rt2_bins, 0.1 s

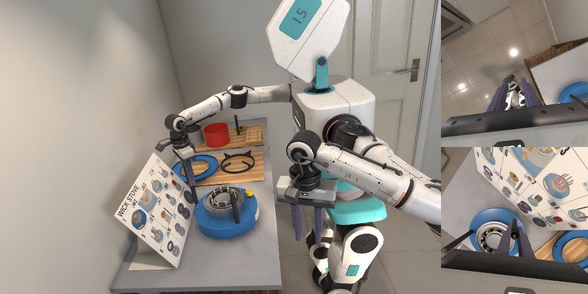R 586 -1 196, 0 0 -100, 49 -87 0, 17. L 220 421 257, 0 0 -100, 92 -39 0, 37. Base. Camera 335 972 829, 10 -89 -45, -98 -2 -18

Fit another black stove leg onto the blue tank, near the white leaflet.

0 128 129 124 128 128 128 240 128 128 128 128 128 128 182 128 128 128
